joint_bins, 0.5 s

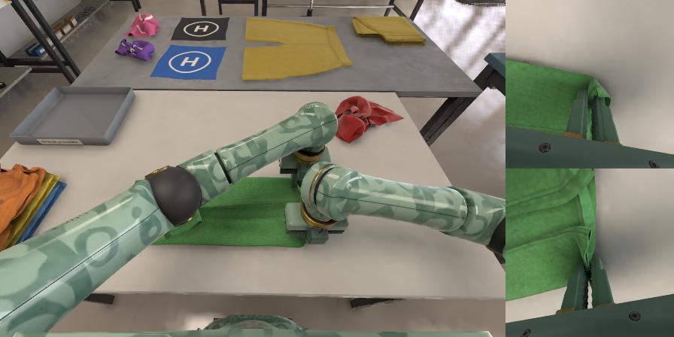R joints 56 36 -76 129 98 -124 128, 331 -121 18, 1 0 -100, 0 -100 0, 7. L joints 65 -16 -65 57 84 -120 -76, 473 -120 19, -1 0 -100, 0 -100 0, 7. Torso joints 291. Base. Head 0 54. Camera 157 -1 516, 59 0 -81, 0 -100 0

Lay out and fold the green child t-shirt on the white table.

168 115 114 135 171 113 166 19 135 144 135 166 161 95 159 4 128 128 128 128 128 128
